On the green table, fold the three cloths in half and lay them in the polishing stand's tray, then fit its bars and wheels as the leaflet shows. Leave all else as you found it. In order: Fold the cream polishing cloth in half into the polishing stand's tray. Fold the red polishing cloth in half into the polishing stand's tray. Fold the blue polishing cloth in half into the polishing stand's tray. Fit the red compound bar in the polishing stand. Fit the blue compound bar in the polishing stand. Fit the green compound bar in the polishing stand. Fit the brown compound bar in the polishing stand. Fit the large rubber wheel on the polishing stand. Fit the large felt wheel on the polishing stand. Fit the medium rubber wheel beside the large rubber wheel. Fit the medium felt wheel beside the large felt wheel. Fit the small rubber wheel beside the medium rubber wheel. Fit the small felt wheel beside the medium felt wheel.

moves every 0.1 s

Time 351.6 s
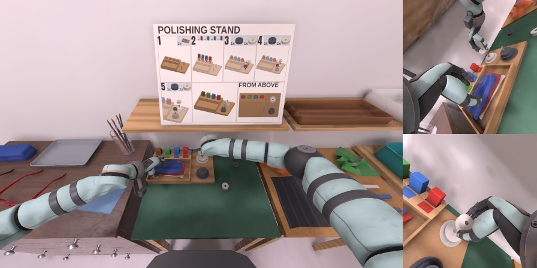C544 R503641361490599507499493600035t513513604i517562605m503561605e572578300 L457632327513597522453526415036t513485605i518437605m503436605e381590253 E500537

hold
hold
hold
R501500499
R501501499499500500500
R501501499
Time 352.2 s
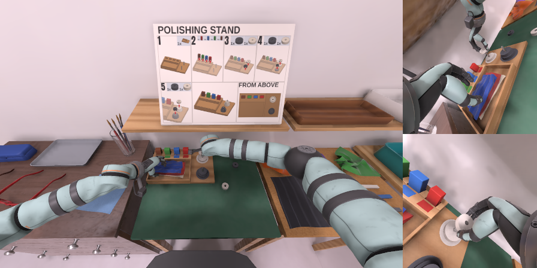C544 R503641361490599506499494600035t513513604i517562605m503561605e572579300 L457632327513597522453526415036t513485605i518437605m503436605e381590253 E500537

R501501499499500499500
R501501499t499513498
R500501499499500500500
R500501499
R501501499
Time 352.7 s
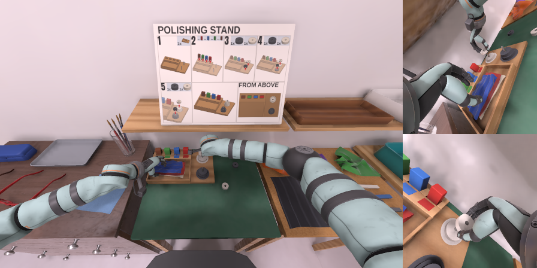C544 R503643361491599505499495600035t511513604i517562605m503561605e571579300 L457632327513597522453526415036t513485605i518437605m503436605e381590253 E500537

R501501499
R501501499t501512499i500492499
R501501499
R501502499e496498502
R501503499e496499501
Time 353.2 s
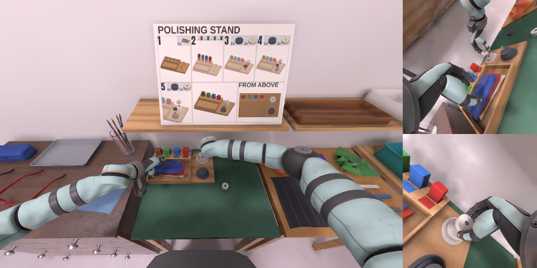C544 R503645361491599505499495600035t512513605i518561605m503561605e570579300 L457632327513597522453526415036t513485605i518437605m503436605e381590253 E500537

R501503499
R501503499
R501503499
R501503499
R501503499
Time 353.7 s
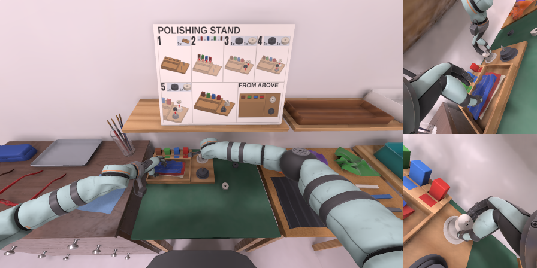C544 R503648361491599505499495600035t512513605i518561605m503561605e569581300 L457632327513597522453526415036t513485605i518437605m503436605e381590253 E500537

R501503499
R501504499
R501504499t502513498
R501503498
R500503498
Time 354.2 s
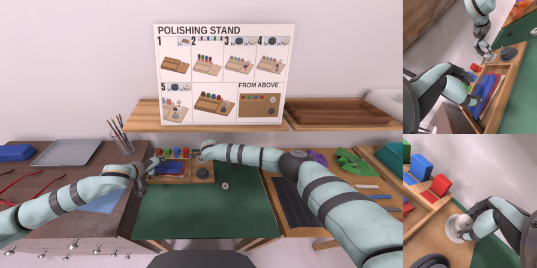C544 R503650361491599505499495600035t512513605i518561605m503561605e569582299 L457632327513597522453526415036t513485605i518437605m503436605e381590253 E500537

R500503499
R501501499
R501500499
hold
hold
hold
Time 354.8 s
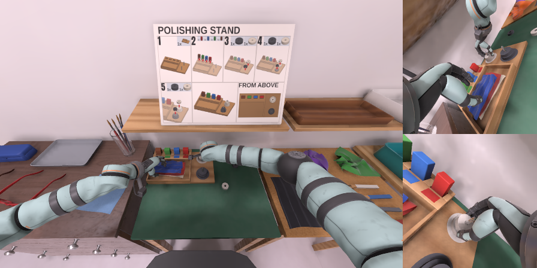C544 R503652361491599505499495600035t513513605i518561605m503561605e568583299 L457632327513597522453526415036t513485605i518437605m503436605e381590253 E500537

Rt500506499i500496499m500498499
Rt499500500i500499500m500499500
Rt500499500i500501500m500501500
Rt500499500i500502500m500502500
Rt500499500i500503500m500503500
Rt500498500i500503500m500503500
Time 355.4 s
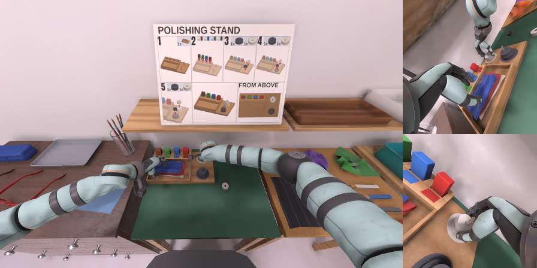C544 R503652361491599505499495600039t512511605i518563606m503562605e568583299 L457632327513597522453526415036t513485605i518437605m503436605e381590253 E500537

Rt500493500i500509500m500509500
Ri500509500m500510500
Rt500496500
Rm501504500
hold
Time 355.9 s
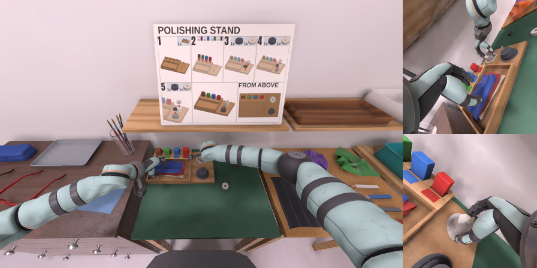C544 R503652361491599505499495600056t512505605i518573606m503573605e568583299 L457632327513597522453526415036t513485605i518437605m503436605e381590253 E500537

hold
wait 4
R502493499
R503484499
R504481499
R506485499499500500500
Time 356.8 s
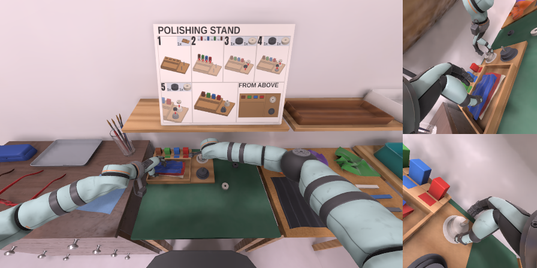C544 R504647361491599505499495600056t512505605i518573606m504573605e570581300 L457632327513597522453526415036t513485605i518437605m503436605e381590253 E500537

R512490499
R519494499
R527496499499500500500e521493499
R531498497
R531499495499500500500
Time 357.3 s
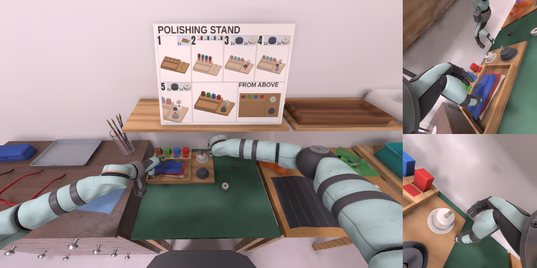C544 R515644361491600503499497600056t512505605i518573606m504573605e581577299 L457632327513597522453526415036t513485605i518437605m503436605e381590253 E500537

R530500494
R528501493499500500500
R528503492
R528505491499500500500
R527506490e519496492
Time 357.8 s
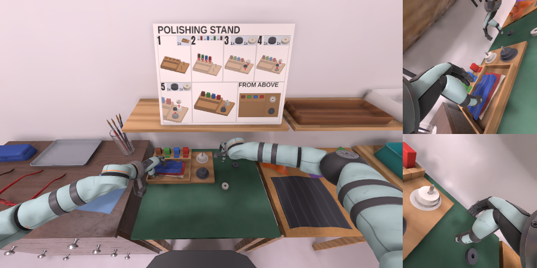C544 R531646357491600502499498600056t512505605i518573606m504573605e594577294 L457632327513597522453526415036t513485605i518437605m503436605e381590253 E500537

R525506490499500500500e517496492
R524506491
R522506492499500500500
R521507492
R518507493499500500500
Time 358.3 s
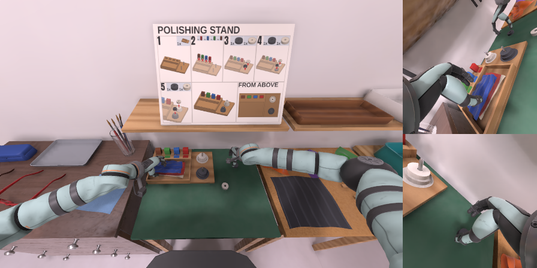C544 R543650353491600500499499600056t512505605i518573606m504573605e603576289 L457632327513597522453526415036t513485605i518437605m503436605e381590253 E500537

R516507494
R512505496
hold
R501499499
hold
hold
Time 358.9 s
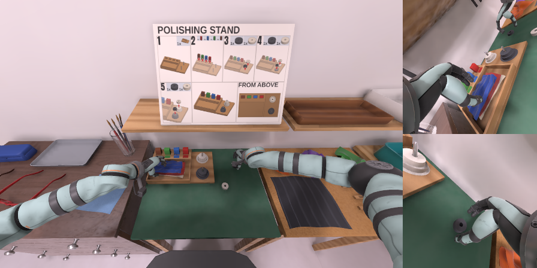C544 R548653351491600500499500600056t512505605i518573606m504573605e606577287 L457632327513597522453526415036t513485605i518437605m503436605e381590253 E500537

hold
hold
R499499499
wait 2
R500498499
hold
Rt500502500i500498500m500497500
R500501499t500504500i500496500m500495500
R500503499
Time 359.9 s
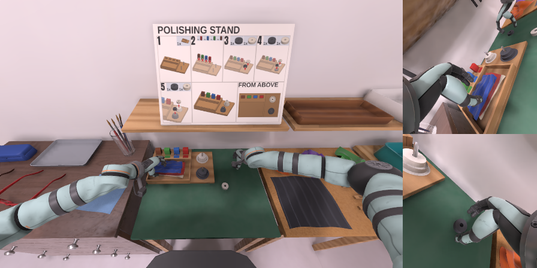C544 R548653351491600500499500600054t512506605i518573606m504572605e606577287 L457632327513597522453526415036t513485605i518437605m503436605e381590253 E500537

R500504500i500497500
R500505500i500499500
R501506499t501507499i500496499m500497499
R501505499t501500500i500499500m500499500
R500504500t501506500i500495500m500498500
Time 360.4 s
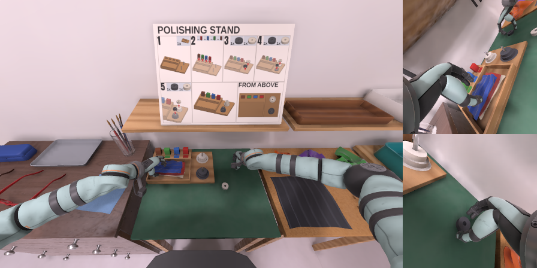C544 R548657351491600500499500600044t513511605i518568605m504567605e605579286 L457632327513597522453526415036t513485605i518437605m503436605e381590253 E500537

R500504500t500498500i500501500m500502500
R500502499
hold
hold
hold
Rt500503500i500497500m500497500
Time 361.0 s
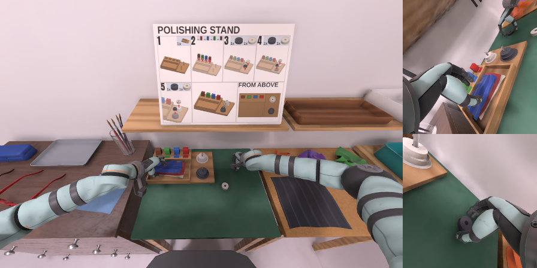C544 R548658352491600500499500600046t513510604i518568605m504569605e604580286 L457632327513597522453526415036t513485605i518437605m503436605e381590253 E500537

Rt500505500i500495500m500495500
Rt500505500i500495500
Rt500505500i500495500m500495500
Rt500504500i500496500m500495500
Rt500504500i500496500m500495500
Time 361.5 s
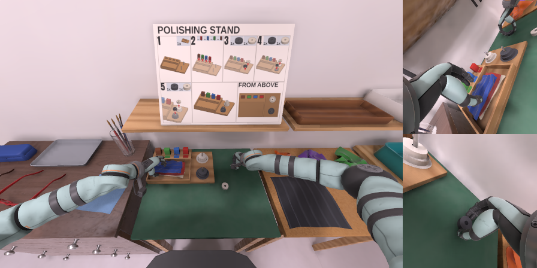C544 R548658352491600500499500600032t513516604i518561605m504562605e604580286 L457632327513597522453526415036t513485605i518437605m503436605e381590253 E500537

Rt500504500i500496500m500495500
Rt500504500i500496500m500495500
Rt500501500i500496500m500495500
Rt500502500i500499500m499500500
Rt500509498i500496499m500499499
Rt501516496i499493498m500497498
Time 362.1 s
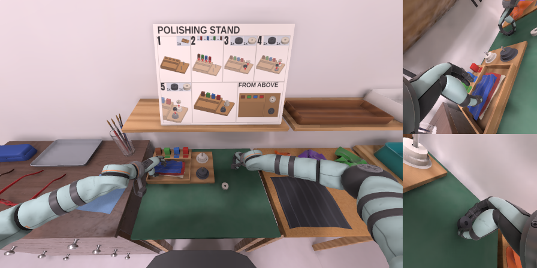C544 R548658352491600500499500600027t513518605i518558605m503558605e604580286 L457632327513597522453526415036t513485605i518437605m503436605e381590253 E500537

Rt501517495i499491497m500495498
Rt501517496i499490497m500494498
Rt501516496i500489497
Rt501515496
hold
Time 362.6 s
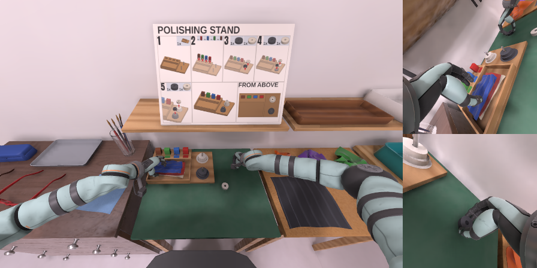C544 R548658352491600500499500600025t513520604i518558605m503558605e604580286 L457632327513597522453526415036t513485605i518437605m503436605e381590253 E500537

R500497499
R499491499
R497485498
R495483497
R493484496e500490505
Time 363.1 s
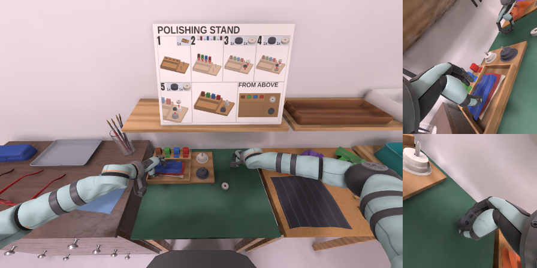C544 R547654351491600500499500600025t513520604i518558605m503558605e605578287 L457632327513597522453526415036t513485605i518437605m503436605e381590253 E500537

R490485495
R486487494
R481487492
R477488490
R475489489
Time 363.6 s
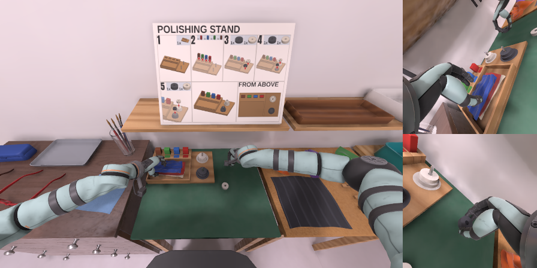C544 R538647347491600500499500600025t513520604i518558605m503558605e603575289 L457632327513597522453526415036t513485605i518437605m503436605e381589253 E500537

R475490489
R476490490501500501500
R476489490
R476489490
R477490490e484499508
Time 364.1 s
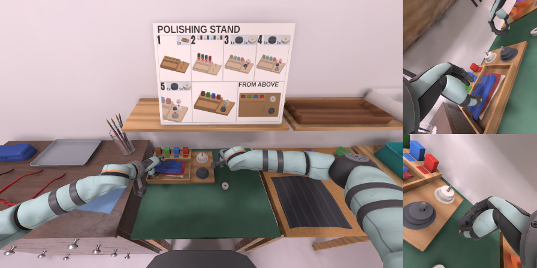C544 R525642343490600501499499600025t513520604i518558605m503558605e596577293 L457632327513597522453526415036t513485605i518437605m503436605e381589253 E500537

R477493490e483499508
R478495491
R479497492
R479498494
R480498496
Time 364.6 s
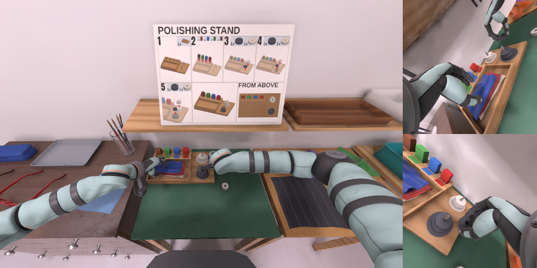C544 R512640338491600500499499600025t513520604i518558605m503558605e587579296 L457632327513597522453526415036t513485605i518437605m503436605e381590253 E500537

R480498496
R482499497
R485499498
R492499499
hold
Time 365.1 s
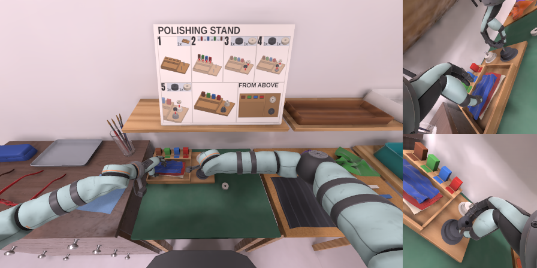C544 R503640337491600500499499600025t513520604i518558605m503558605e580581298 L457632327513597522453526415036t513485605i518437605m503436605e381590253 E500537

hold
hold
hold
hold
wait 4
R502499499
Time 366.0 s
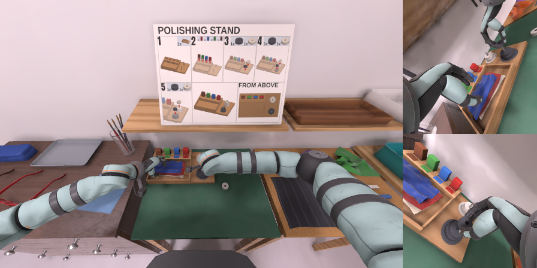C544 R503641337490600501499499600025t513520604i518558605m503558605e580581298 L457632327513597522453526415036t513485605i518437605m503436605e381590253 E500537

R502500499
R501501499500500499500
R501502499
R501502499
R501501499
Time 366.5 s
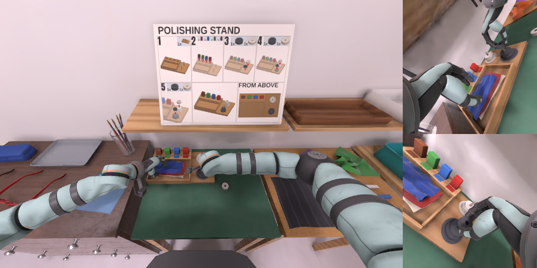C544 R504642337491600500499500600025t513520604i518558605m503558605e579582298 L457632327513597522453526415036t513485605i518437605m503436605e381590253 E500537

R500501499500500499500
R500501499
R500501499
R501501498
R501501498
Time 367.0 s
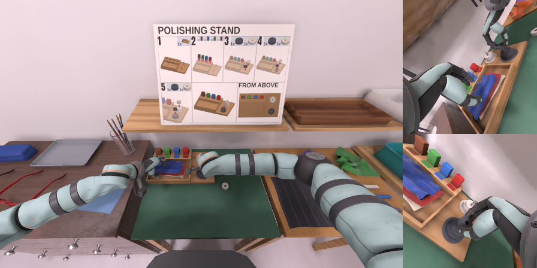C544 R503643337492600500499500600025t513520604i518558605m503558605e579582297 L457632327513597522453526415036t513485605i518437605m503436605e381590253 E500537

R501502499
R501502499
R501503499e498499501
R501504499
R501504499
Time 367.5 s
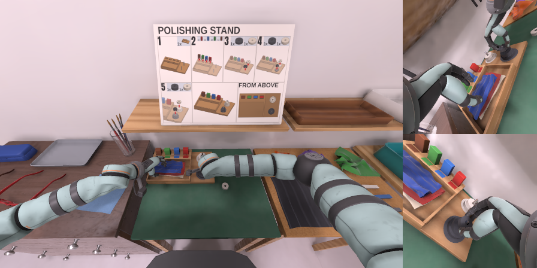C544 R503646337492600500499500600025t513520604i518558605m503558605e578583297 L457632327513597522453526415036t513485605i518437605m503436605e381590253 E500537

R501504499
R501504499
R501503499
R500501499
R500500499
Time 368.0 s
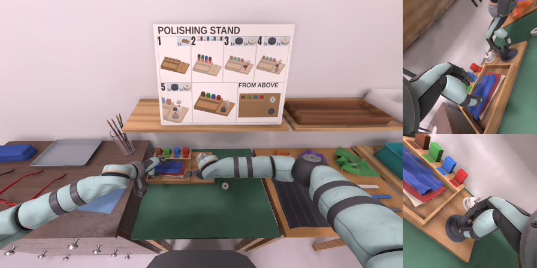C544 R503648337492600500499500600025t513520604i518558605m503558605e578584297 L457632327513597522453526415036t513485605i518437605m503436605e381590253 E500537

hold
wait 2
Rt500508498i499495499m501497499
Rt501500500i500499500m500499500
Rt500499500i500501500m500501500
Rt500499500i500502500m500502500
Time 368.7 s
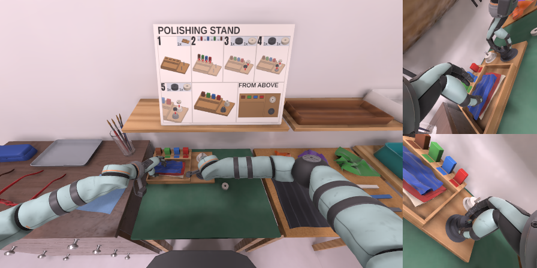C544 R503649337492600500499500600028t513518604i518559605m503558605e578584297 L457632327513597522453526415036t513485605i518437605m503436605e381590253 E500537

Rt500499500i500502500m500503500
Rt500498500i500503500m500503500
Rt500492500i500508500m500508500
Rt500491500i500508500m500508500
Rt500493500i500507500m500507500
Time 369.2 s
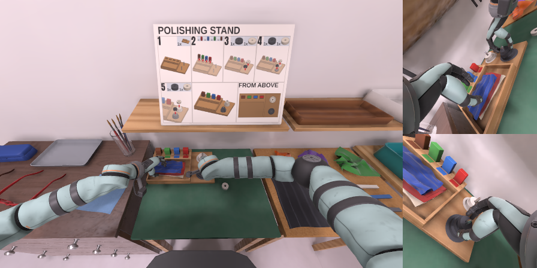C544 R503648337492600500499500600041t513513604i518566605m503566605e578584297 L457632327513597522453526415036t513485605i518437605m503436605e381590253 E500537

hold
hold
hold
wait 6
R502494499
R503487499
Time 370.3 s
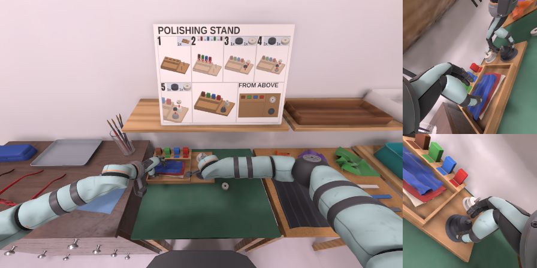C544 R504648337492600500499500600048t513509604i518569605m503569605e578584297 L457632327513597522453526415036t513485605i518437605m503436605e381590253 E500537

R507486499
R513490499
R519494497501500500500
R524496495
R526498493e523494494
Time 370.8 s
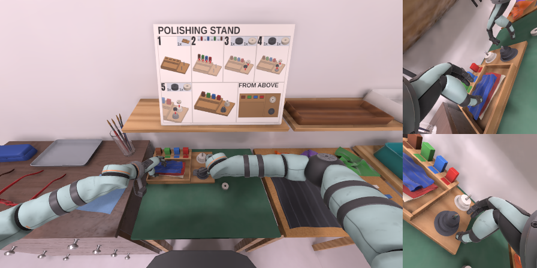C544 R511643336492600501499499600048t513509604i518569605m503569605e586581296 L457632327513597522453526415036t513485605i518437605m503436605e381590253 E500537

R524500490e522495493
R522503486e521499491
R521505483501500501500e520502489
R520506483
R519508483
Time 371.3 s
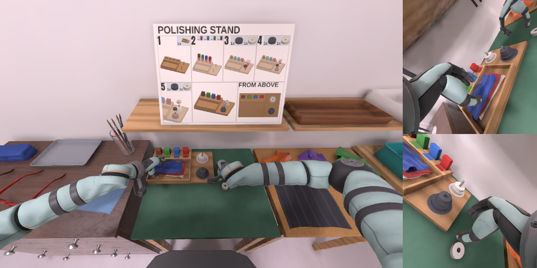C544 R523646329491600502499497600048t513509604i518569605m503569605e598581290 L457632327513597522453526415036t513485605i518437605m503436605e381590253 E500537

R516509484
R513509486
R511510488
R508511490
R506509493501500500500
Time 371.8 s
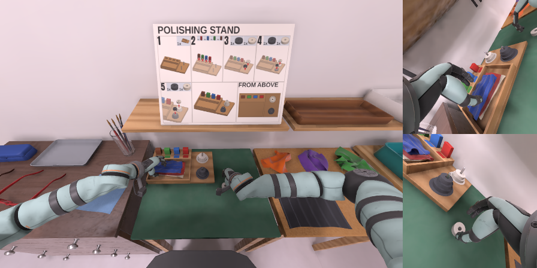C544 R530651323491600502499498600048t513509604i518569605m503569605e604584285 L457632327513597522453526415036t513485605i518437605m503436605e381590253 E500537

R503503496
hold
hold
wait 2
R500501500t500501500i499499500m500499500
R500504500
